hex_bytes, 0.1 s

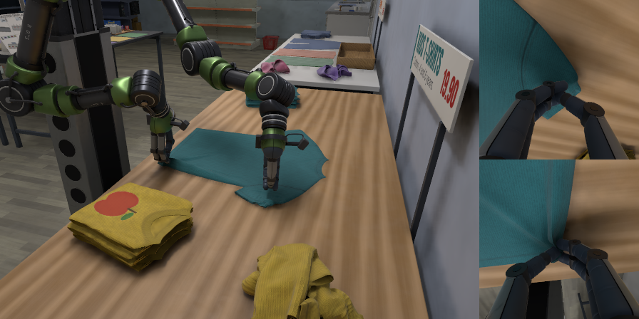R -221 476 952, -1 100 -5, -28 -5 -96, 0, tips 0 -7 144, 12 5 146, -12 4 145. L 81 462 774, -1 100 -5, -8 -5 -100, 0, tips 0 -5 141, 12 4 142, -12 1 144. Base. Camera 504, 0 45 89, 100 0 0

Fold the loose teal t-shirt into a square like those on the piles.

8017FA7DE7EE801800FFF8008008008008008008008008008037F17BB7EB7FE800FFF800800800800800800800800800800800800
